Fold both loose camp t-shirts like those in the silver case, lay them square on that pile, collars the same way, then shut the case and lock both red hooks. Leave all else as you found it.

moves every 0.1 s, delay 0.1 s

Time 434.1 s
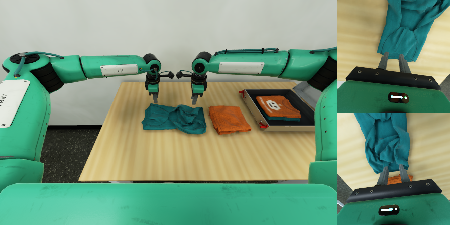C550 R535608364500600500504500600031e617534321 L483613372501600500499500400031e402543328 E500550

L498499498500501500500
hold
L500499499
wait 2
L501499499
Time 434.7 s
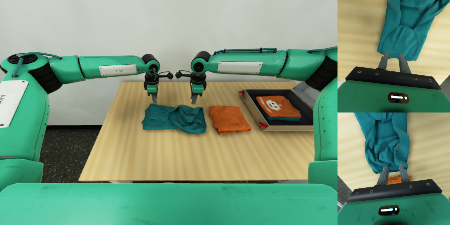C550 R535608365500600500502500600031e616535321 L482613372501600500498500400031e401543328 E500550

R501499499
L501500499
hold
hold
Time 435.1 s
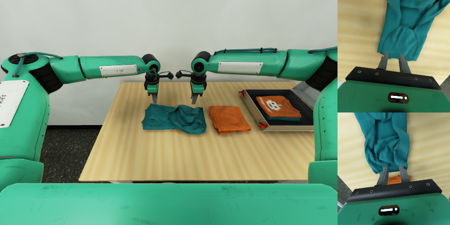C550 R535608365500600500502500600031e616535321 L483613372501600500498500400031e401543328 E500550

hold
L494502496500500501503
L488506494500500501505
L482511491
L478516490500500500503
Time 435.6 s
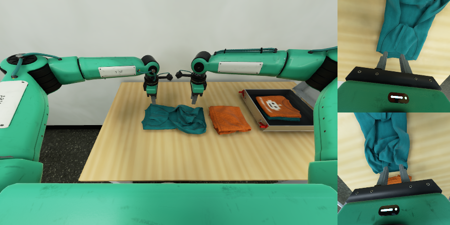C550 R535608365500600500502500600031e616535321 L480615371500600500498500400036e399544327 E500550

L479519489
L482521490e487508494
L486522492
L489523493
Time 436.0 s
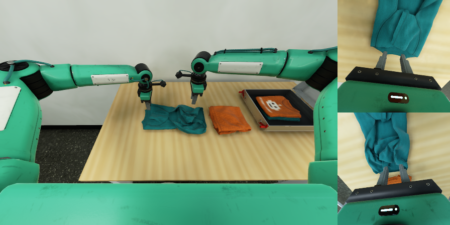C550 R535608365500600500502500600031e616535321 L472623367500600500498500400039e392547324 E500550

R500500499 L491525495
L494525496
L496522497
L498516498
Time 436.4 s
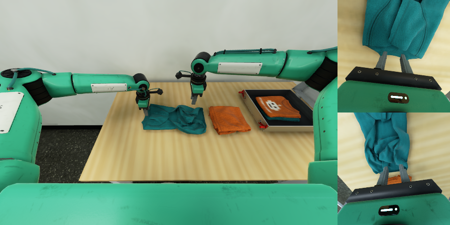C550 R535608365500600500502500600031e616535321 L468634365500600500498500400039e389552323 E500550

L499508499
L501502499
L501499499500500500500
hold
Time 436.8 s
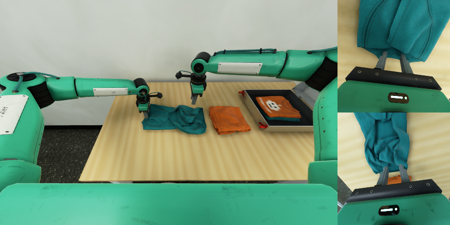C550 R535608365500600500502500600031e616535321 L468639365500600500498500400039e390555323 E500550

L500499499
hold
L500500499
L500501499
L500501499
L500501499
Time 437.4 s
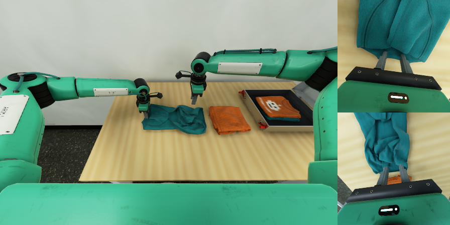C550 R535608365500600500502500600031e616535321 L468639365500600500498500400039e390555323 E500550

L499501499
L496501499
L492501499
L490501499
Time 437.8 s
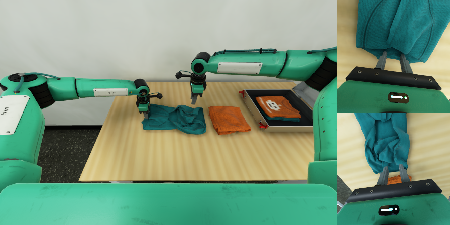C550 R535608365500600500502500600031e616535321 L467640365500600500498500400039e389556323 E500550

L489501499
L490501499
L490501499
L490501499
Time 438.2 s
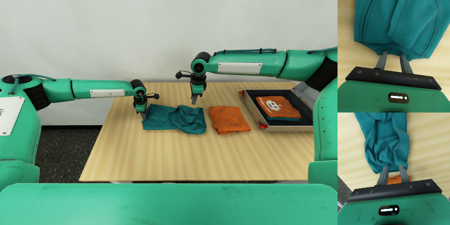C550 R535608365500600500502500600031e616535321 L463641365500600500498500400039e386556321 E500550

L490501500
L490501500
L490501499
L490500499
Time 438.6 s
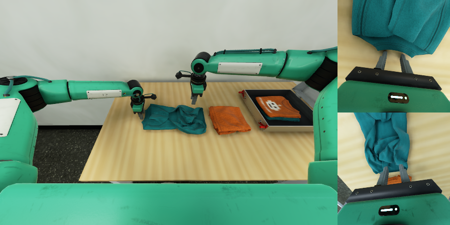C550 R535608365500600500502500600031e616535321 L459641365500600500498500400039e383556319 E500550

L490500499
L490501500
L490501500
L490501499
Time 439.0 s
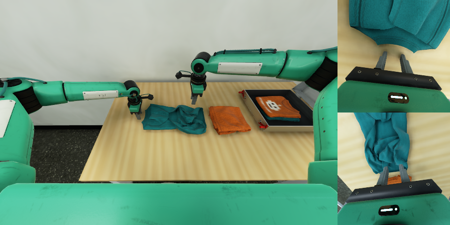C550 R535608365500600500502500600031e616535321 L455642365500600500498500400039e381556317 E500550

L491501499
L494500499
hold
hold
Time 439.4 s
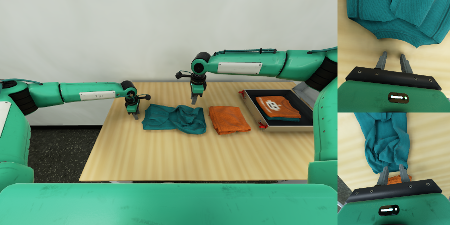C550 R535608365500600500502500600031e616535321 L451642365500600500498500400039e378557315 E500550

hold
L503496499
L506492499500500500497
L511488499
L514487499500500501494
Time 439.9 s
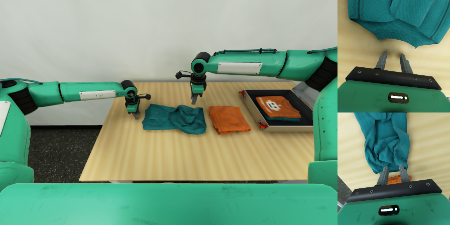C550 R535608365500600500502500600031e616535321 L452641365500600500498500400039e379556316 E500550

L518490499
L520494499500500500500
L521497499
L522499499500500500497
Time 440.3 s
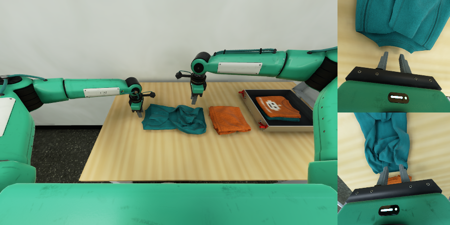C550 R535608365500600500502500600031e616535321 L459637365499600500498500400033e383555319 E500550

L520501498
L515502498
L510506499
L505509499
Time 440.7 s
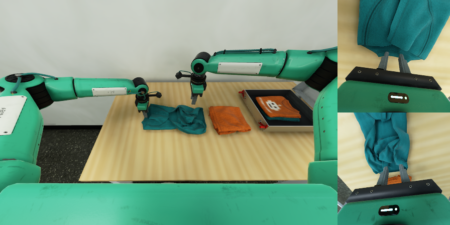C550 R535608365500600500502500600031e616535321 L467638365499600500498500400030e389556322 E500550

hold
L500501499
hold
hold
L500500499
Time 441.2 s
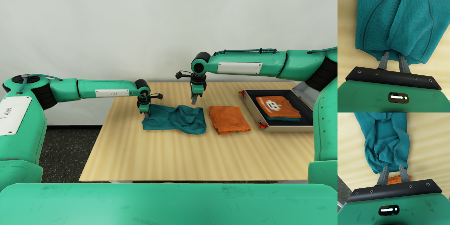C550 R535608365500600500502500600031e616535321 L468640365499600500498500400030e390557323 E500550

L500501499
L500502499
L500502499
L500502499
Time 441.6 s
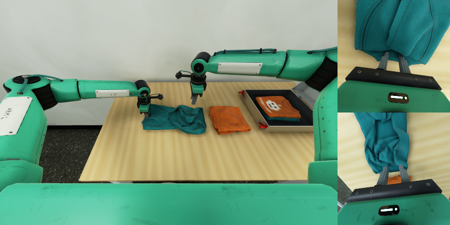C550 R535608365500600500502500600031e616535321 L468641365499600500498500400030e390558323 E500550

L500502499
L500502499
hold
L500502499
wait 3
L497502499
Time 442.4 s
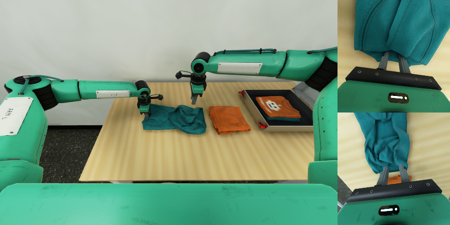C550 R535608365500600500502500600031e616535321 L468642365499600500498500400030e390558323 E500550

L494502499
L491502499
L490501499
L489502499
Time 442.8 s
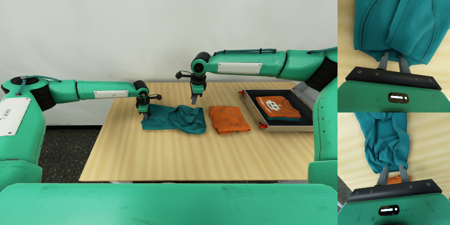C550 R535608365500600500502500600031e616535321 L466642365500600500498500400030e389558323 E500550

L489502499
L490502498
L490502498
L489502499
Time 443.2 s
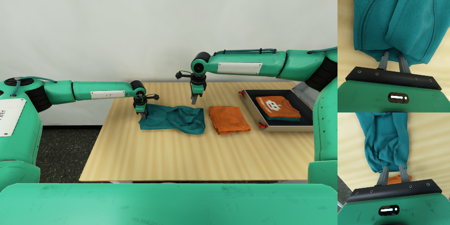C550 R535608365500600500502500600031e616535321 L463642365500600500498500400030e386558321 E500550

L489502499
L490502498
L490502498
L489502499
